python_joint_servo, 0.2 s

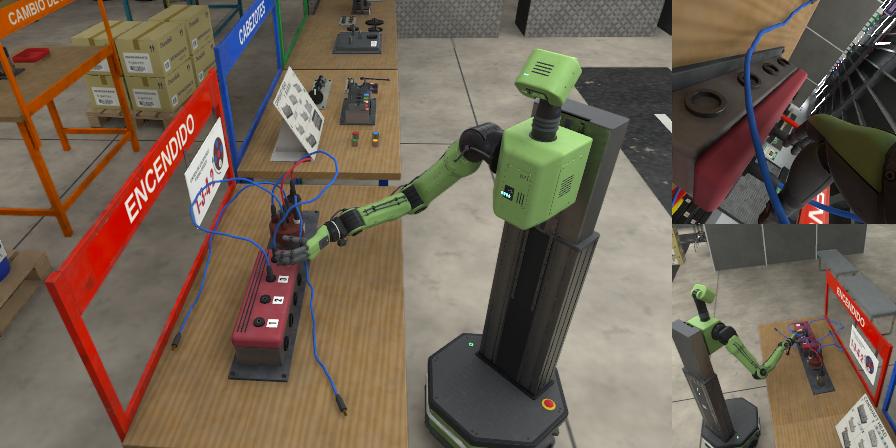R joints 5 36 100 -22 -54, 615 -417 170, 72 -69 -6, 69 72 -6, 89, tips 15 -4 125, 22 100 126, 3 98 127, -14 98 124. Torso joints 692. Base. Camera 1214 658 1149, -48 -65 -59, -79 61 -3
arm.servo_j([0.083, 0.631, 1.749, -0.385, -0.947])
arm.gripper.move(0.089)
arm.move_thumb(0.015, -0.004, 0.125)
arm.move_index(0.022, 0.100, 0.126)
arm.move_middle(0.003, 0.098, 0.127)
arm.move_ring(-0.014, 0.098, 0.124)
torso.move(0.692)
base.move(0.000, 0.000, 0.000)

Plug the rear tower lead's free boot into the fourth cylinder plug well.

arm.servo_j([0.025, 0.660, 1.888, -0.488, -0.907])
arm.gripper.move(0.096)
arm.move_thumb(0.015, -0.021, 0.120)
arm.move_index(0.022, 0.106, 0.124)
arm.move_middle(0.004, 0.107, 0.125)
arm.move_ring(-0.012, 0.107, 0.122)
base.move(0.000, 0.000, -0.001)
